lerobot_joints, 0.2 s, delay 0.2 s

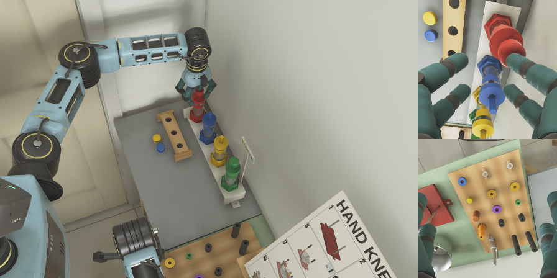R joints 92 13 -82 120 96 -97 17, 284 29 282, 0 0 -100, 0 100 0, 112, tips 19 -66 131, 19 66 131, -19 66 131, -19 -66 131. L joints 73 80 -73 73 -93 88 20, 445 572 209, 1 0 -100, 89 47 1, 36, tips 18 26 131, 19 -26 131, -19 -26 131, -19 26 131. Torso joints 745. Base. Camera 359 -248 1308, 9 51 -85, 100 -8 5
{"right_j1.pos": 91.7, "right_j2.pos": 12.9, "right_j3.pos": -81.8, "right_j4.pos": 119.5, "right_j5.pos": 95.7, "right_j6.pos": -96.6, "right_j7.pos": 17.0, "right_grip.pos": 100, "right_thumb_x.pos": 18.6, "right_thumb_y.pos": -65.9, "right_thumb_z.pos": 131.2, "right_index_x.pos": 18.6, "right_index_y.pos": 65.7, "right_index_z.pos": 131.2, "right_middle_x.pos": -18.6, "right_middle_y.pos": 65.7, "right_middle_z.pos": 131.2, "right_ring_x.pos": -18.6, "right_ring_y.pos": -65.7, "right_ring_z.pos": 131.2, "left_j1.pos": 72.9, "left_j2.pos": 80.1, "left_j3.pos": -73.5, "left_j4.pos": 73.0, "left_j5.pos": -93.0, "left_j6.pos": 88.2, "left_j7.pos": 20.2, "left_grip.pos": 32, "left_thumb_x.pos": 18.4, "left_thumb_y.pos": 25.9, "left_thumb_z.pos": 130.7, "left_index_x.pos": 18.6, "left_index_y.pos": -26.0, "left_index_z.pos": 131.2, "left_middle_x.pos": -18.6, "left_middle_y.pos": -26.1, "left_middle_z.pos": 130.8, "left_ring_x.pos": -18.6, "left_ring_y.pos": 25.8, "left_ring_z.pos": 131.0, "t1.pos": 744.8, "forward.pos": 0.0, "left.pos": 0.0, "turn_left.pos": 0.0}

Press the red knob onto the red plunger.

{"right_j1.pos": 91.7, "right_j2.pos": 12.4, "right_j3.pos": -82.0, "right_j4.pos": 118.6, "right_j5.pos": 95.7, "right_j6.pos": -96.7, "right_j7.pos": 16.6, "right_grip.pos": 100, "right_thumb_x.pos": 18.6, "right_thumb_y.pos": -65.8, "right_thumb_z.pos": 131.2, "right_index_x.pos": 18.6, "right_index_y.pos": 65.7, "right_index_z.pos": 131.2, "right_middle_x.pos": -18.6, "right_middle_y.pos": 65.7, "right_middle_z.pos": 131.2, "right_ring_x.pos": -18.6, "right_ring_y.pos": -65.7, "right_ring_z.pos": 131.2, "left_j1.pos": 71.3, "left_j2.pos": 79.1, "left_j3.pos": -74.2, "left_j4.pos": 71.1, "left_j5.pos": -92.6, "left_j6.pos": 86.2, "left_j7.pos": 19.2, "left_grip.pos": 32, "left_thumb_x.pos": 18.4, "left_thumb_y.pos": 26.3, "left_thumb_z.pos": 130.9, "left_index_x.pos": 18.6, "left_index_y.pos": -25.5, "left_index_z.pos": 131.2, "left_middle_x.pos": -18.6, "left_middle_y.pos": -26.3, "left_middle_z.pos": 130.7, "left_ring_x.pos": -18.6, "left_ring_y.pos": 25.5, "left_ring_z.pos": 131.1, "t1.pos": 744.4, "forward.pos": 0.0, "left.pos": -0.1, "turn_left.pos": 0.0}
